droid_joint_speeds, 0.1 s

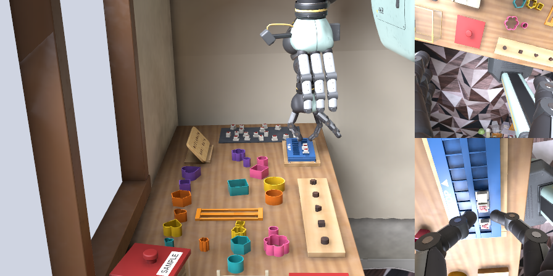R joints 39 78 -82 129 -60 -32 -38, 261 -337 69, 0 1 -100, -98 18 0, 16, tips 0 -18 145, 23 101 130, 0 16 146, -23 102 130. L joints -14 135 16 125 -60 32 -124, 416 356 409, 0 0 -100, 0 -100 0, 126, tips 0 76 145, 23 -74 147, 0 -74 147, -23 -74 147. Torso joints 801. Base. Camera 688 1465 726, -6 -94 -33, -100 8 -5

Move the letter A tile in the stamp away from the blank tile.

[0.53, -0.40, -0.47, -0.07, -0.31, 0.07, 0.42, 0.86, 0.000, 0.000, 0.000, 0.000, 0.000, 0.000, 0.000, 0.000, 0.000, 0.000, 0.000, 0.000, 0.01, -0.01, 0.00, 0.02, 0.00, -0.01, 0.01, 0.00, 0.000, 0.000, 0.000, 0.000, 0.000, 0.000, 0.000, 0.000, 0.000, 0.000, 0.000, 0.000, 0.003, 0.000, 0.000, 0.00]
